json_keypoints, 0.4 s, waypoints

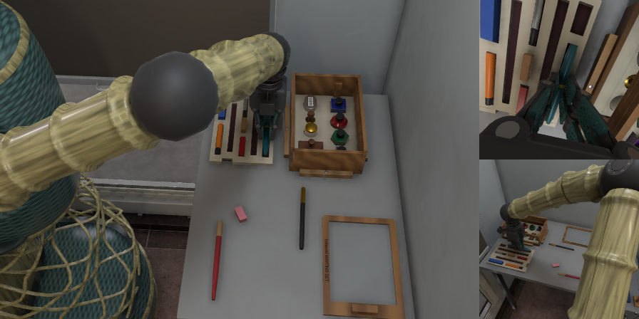R 631 97 35, 0 0 -100, 100 -6 0, 13. Camera 591 -820 1074, -2 62 -78, 100 1 -1
{"arm": {"points": [631.5, 97.5, 155.0, 614.9, 98.4, 35.0, 647.8, 96.5, 35.0]}}

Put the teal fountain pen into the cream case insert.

{"arm": {"points": [631.9, 97.6, 148.9, 621.8, 98.2, 29.0, 641.8, 97.2, 28.9]}}
